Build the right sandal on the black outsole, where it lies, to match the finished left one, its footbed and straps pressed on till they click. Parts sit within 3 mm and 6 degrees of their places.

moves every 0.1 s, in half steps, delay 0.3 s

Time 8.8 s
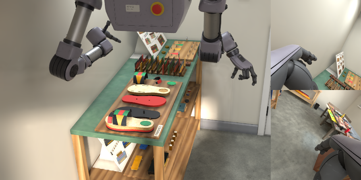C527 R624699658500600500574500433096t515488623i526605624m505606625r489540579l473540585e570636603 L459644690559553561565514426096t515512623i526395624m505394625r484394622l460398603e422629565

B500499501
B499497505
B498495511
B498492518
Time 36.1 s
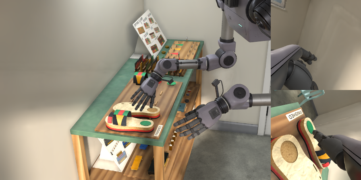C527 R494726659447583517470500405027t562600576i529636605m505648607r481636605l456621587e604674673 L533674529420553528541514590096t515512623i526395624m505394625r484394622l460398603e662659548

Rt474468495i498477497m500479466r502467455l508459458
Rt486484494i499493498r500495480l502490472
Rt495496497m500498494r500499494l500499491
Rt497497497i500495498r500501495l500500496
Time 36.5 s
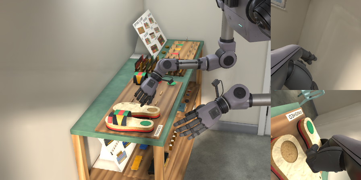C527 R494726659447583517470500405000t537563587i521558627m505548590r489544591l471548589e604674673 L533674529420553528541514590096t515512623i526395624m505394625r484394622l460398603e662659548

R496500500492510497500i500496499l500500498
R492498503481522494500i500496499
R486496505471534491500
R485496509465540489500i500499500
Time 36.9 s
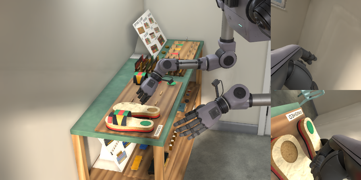C527 R494726659447583517470500405000t523546582i521550625m505543575r489539568l473538561e604674673 L533674529420553528541514590096t515512623i526395624m505394625r484394622l460398603e662659548

R481498512461544490500
R479500512459544490500i500501500
R479502510459546488500
R479504512461546488500
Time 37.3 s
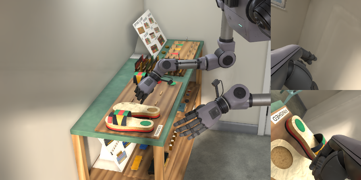C527 R492726660456589511450486415000t521544580i520546624m505543575r489540566l473538560e603674675 L533674529420553528541514590096t515512623i526395624m505394625r484394622l460398603e662659548

R481510512463542490500
R485514509467536491500i500502501
R490522505479524494500
R496530502490512497500
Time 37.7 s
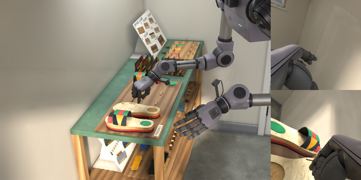C527 R488726662466594496424470443000t521544580i520545624m505543575r489540566l473538560e601674678 L533674529420553528541514590096t515512623i526395624m505394625r484394622l460398603e662659548

R500524500
hold
hold
hold
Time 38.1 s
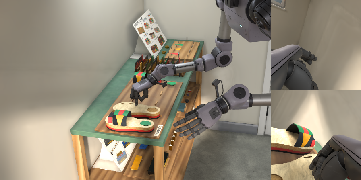C527 R486731663469594486414466463000t521544580i520547624m505543575r489540566l473538560e599674678 L533674529420553528541514590096t515512623i526395624m505394625r484394622l460398603e662659548

R500502500
R500508500
R500510500502500502500
R500512500
R500512500
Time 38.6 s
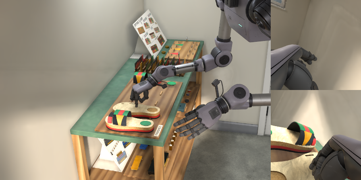C527 R486732663469594487414466463000t521544580i520547625m505543575r489540566l473538560e599674678 L533674529420553528541514590096t515512623i526395624m505394625r484394622l460398603e662659548

R500512500
R502518502
R502522502500500498500
R504526502i500503501
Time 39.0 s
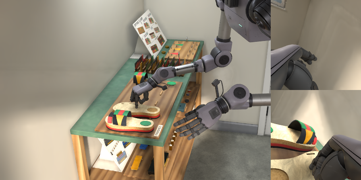C527 R486734663468594487414465463000t521544580i520546624m505543575r489540566l473538560e599674678 L533674529420553528541514590096t515512623i526395624m505394625r484394622l460398603e662659548

R504530502
R504534502
R502500500500500500500i500504501
R504500502502500498500
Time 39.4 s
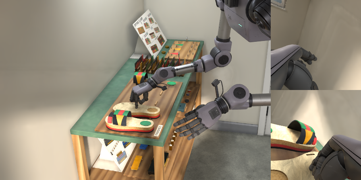C527 R485734663467593486414464464000t521544580i520544623m505543575r489540566l473538560e598674678 L533674529420553528541514590096t515512623i526395624m505394625r484394622l460398603e662659548

Ri500505502
Ri500503501
hold
Ri500503501
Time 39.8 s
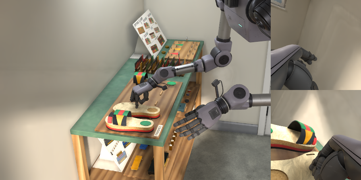C527 R486734663468594486414465464000t521544580i520545624m505543575r489540566l473538560e599674678 L533675529420553528541514590096t515512623i526395624m505394625r484394622l460398603e662659548

R502498500502500500500i500504501
R502480502
R502460502
R500452502i500502501
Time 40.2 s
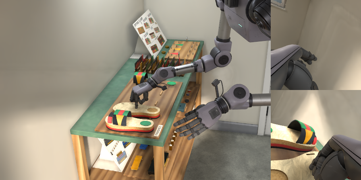C527 R485734663468594486414465463000t521544580i520546624m505543575r489540566l473538560e598674678 L533674529420553528541514590096t515512623i526395624m505394625r484394622l460398603e662659548

R500458500
R500474498i500501500
hold
R500498500
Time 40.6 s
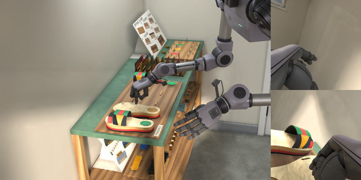C527 R486726663468594487414465463000t521544580i520547625m505543575r489540566l473538560e601674678 L533674529420553528541514590096t515512623i526395624m505394625r484394622l460398603e662659548

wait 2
Rt500500506i501507502
Rt498493527i502525505
Rt496471542i504543503
Rt495452535i505547498
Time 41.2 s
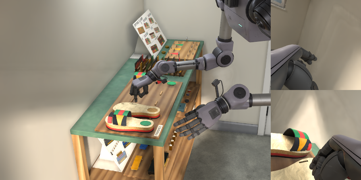C527 R486724663468594487414465463000t521544580i520548624m505543575r489540566l473538560e601674678 L533674529420553528541514590096t515512623i526395624m505394625r484394622l460398603e662659548

Rt496452515i503532495
Rt498471501
Rt499487498
hold
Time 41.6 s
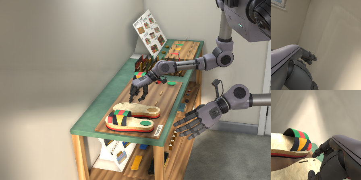C527 R486724663468594487414465463033t517518623i524590628m505543575r489540566l473538560e601674678 L533674529420553528541514590096t515512623i526395624m505394625r484394622l460398603e662659548

hold
hold
R503500510499514494500t500505501i500502499
R506498524501530488500t500509502i500499500
R514494545500542484500t500508501i500498499
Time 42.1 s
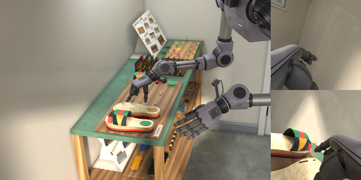C527 R486724663468594487414465463069t515488623i525600626m505543575r489540566l473538560e601674678 L533674529420553528541514590096t515512623i526395624m505394625r484394622l460398603e662659548

R520490566502552482500
R526490586502556480500i500501499
R527488596502558480500i500500499
R530488602504558480500i500498500
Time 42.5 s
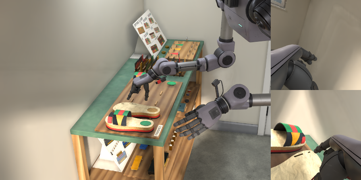C527 R488723670474596493405473484058t515496625i525597627m505543575r489540566l473538560e603674676 L533674529420553528541514590096t515512623i526395624m505394625r484394622l460398603e662659548

R532488605504558480500
R532488605502556480500
R530488606502554480500
R530490606504552480500
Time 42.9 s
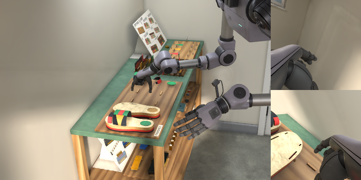C527 R494721690488599502403488523057t515497624i525596625m505543575r489540566l473538560e605674681 L533674529420553528541514590096t515512623i526395624m505394625r484394622l460398603e662659548

R530490606504552480500
R530490606502552480500
R530490608502552480500
R530492608502552480500
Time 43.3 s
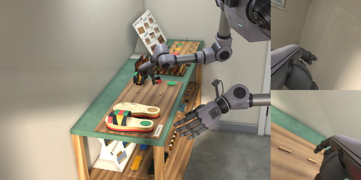C527 R501719712503600505418500557057t515497624i525596626m505543575r489540566l473538560e603672693 L533674529420553528541514590096t515512623i526395624m505394625r484394622l460398603e662659548

R532494605502552480500
R532494607504554480500
R530494606504554480500
R529496596502552480500
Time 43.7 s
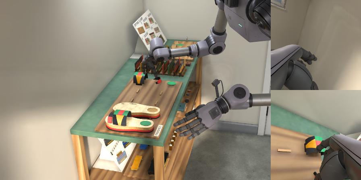C527 R508718733518598501445509583057t515497624i525596626m505543575r489540566l473538560e597668707 L533674529420553528541514590096t515512623i526395624m505394625r484394622l460398603e662659548

R526502586500550482500
R520512556501534486500
R513520531501518492500
R507516511502508496500
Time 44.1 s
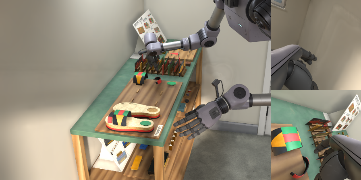C527 R515717754530595493482513597057t515497624i525596626m505543575r489540566l473538560e588662719 L533674529420553528541514590096t515512623i526395624m505394625r484394622l460398603e662659548

hold
hold
hold
R504520498
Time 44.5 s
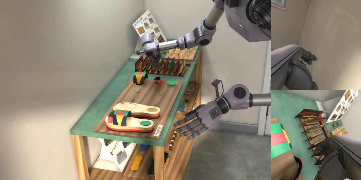C527 R517720760534593489496514599057t515497624i525596626m505543575r489540566l473538560e582659720 L533674529420553528541514590096t515512623i526395624m505394625r484394622l460398603e662659548

R506540497
R510558497
R508564497502498500500
R508566497
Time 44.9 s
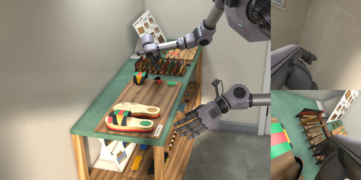C527 R518722760534593489495514599057t515497624i525596626m505543575r489540566l473538560e581660719 L533674529420553528541514590096t515512623i526395624m505394625r484394622l460398603e662659548

R508560495
R508548497500500502500
R506534497
R502518500
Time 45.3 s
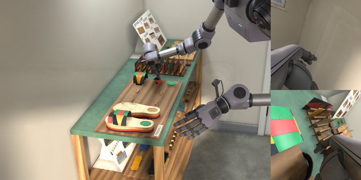C527 R519735759535593490495513599057t515497624i525596626m505543575r489540566l473538560e579662714 L533674529420553528540514590096t515512623i526395624m505394625r484394622l460398603e662659548

hold
hold
hold
Rt500502500i500498500
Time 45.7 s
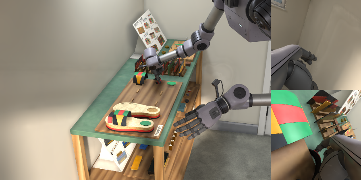C527 R520742759534593489495513599057t515497624i525596626m505543575r489540566l473538560e577663711 L533674529420553528541514590096t515512623i526395624m505394625r484394622l460398603e662659548

Rt500505500i500495500
Rt500505500i500495500
Rt500505500i500495500
Rt500505500i500495500
Rt500505500i500494500
Rt500502500i500497500
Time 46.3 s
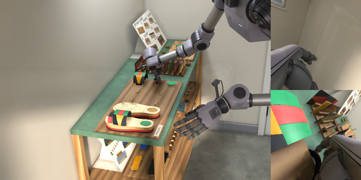C527 R520741759534593490495513599050t515502624i525591626m505543575r489540566l473538560e577663711 L533674529420553528541514590096t515512623i526395624m505394625r484394622l460398603e662659548

Rt500506500i499493500m500500498r500500499l500500499
Rt500511500i499489500m500500497r500500497l500500497
Rt501513500i499488500m500500497
R500498500t501514500i499487500m500500497r500500497l500500497
R500478496500494502500t502514500m500500497r500500497l500500498
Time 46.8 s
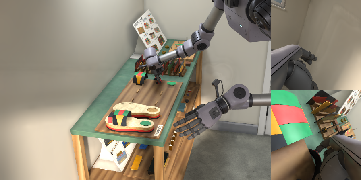C527 R520741759534593490495513599047t515504624i524588625m505543574r489540566l473538559e577663711 L533674529420553528541514590096t515512623i526395624m505394625r484394622l460398603e662659548

R497458488498486504500m500500497l500500498
R488450461497470506500t502512500m500500497r500500497l500500498
R479452428495456509500
R473464404493448511500m500500497r500501497l500501498
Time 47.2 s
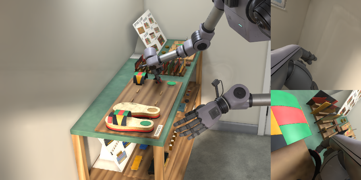C527 R520740758534594490493513599045t514506624i524588626m505543570r489540562l473538556e579663711 L533674529420553528541514590096t515512623i526395624m505394625r484394622l460398603e662659548

R470474396493448511500
R466480393493452511500m500500497r500501498l500501498
R465484391493454511500
R465488389493454511500
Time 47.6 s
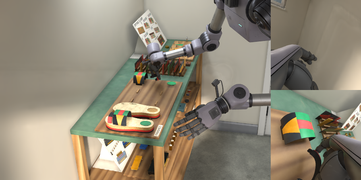C527 R516730746530595497465514593045t515506624i524588626m505543567r488541559l473538554e591666712 L533674529420553528541514590096t515512623i526395624m505394625r484394622l460398603e662659548

R467492391493454511500m500501499r500501499l500501499
R468494393493456511500
R468494395493456511500
R465496391493456511500
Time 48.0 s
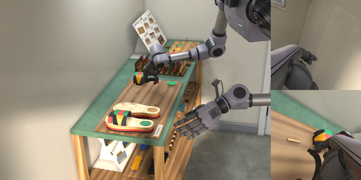C527 R509727724523597502435514575045t515506624i524588626m505543564r488542557l473539552e596670700 L533674529420553528540514590096t515512623i526395624m505394625r484394622l460398603e662659548

R466498393493458511500
R468500395495456511500
R466500393495454511500
R468504393493454511500
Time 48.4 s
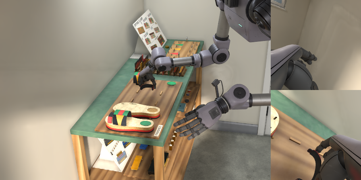C527 R503725704516599504416511553045t515506624i524588626m505544563r488542556l472540551e598674685 L533674529420553528540514590096t515512623i526395624m505394625r484394622l460398603e662659548

R468508397493456511500
R473516410493458509500
R477522428493464509500
R488530461497478506500
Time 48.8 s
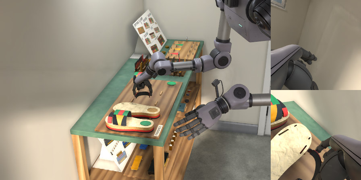C527 R495726679506600504402506518045t515506624i524588626m505544563r488542556l472540551e596674671 L533674529420553528540514590096t515512623i526395624m505394625r484394622l460398603e662659548

R497534486498492502500
R500524500
hold
hold
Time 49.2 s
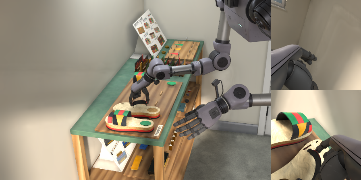C527 R490730663500600501400500494045t515506624i524588626m505544563r488542556l472540551e594673664 L533674529420553528540514590096t515512623i526395624m505394625r484394622l460398603e662659548

hold
Rt502509500i499490500
R500502500t501503500i500497500
Rt500499500i500501500
R500500502496500500500
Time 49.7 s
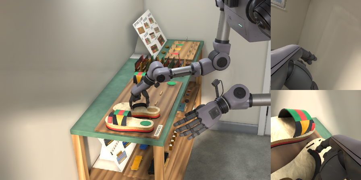C527 R490733663500600501400500493045t515506624i524588626m505544563r488542556l472540551e593673665 L533674529420553528541514590096t515512623i526395624m505394625r484394622l460398603e662659548

R500500504480500496500i500501500
R499502508463500494500t500499500i500501500
R497502510453500492500t500497500i500503500
R497504510447500491500t500493500i501506500m500499503r500499503l500499502
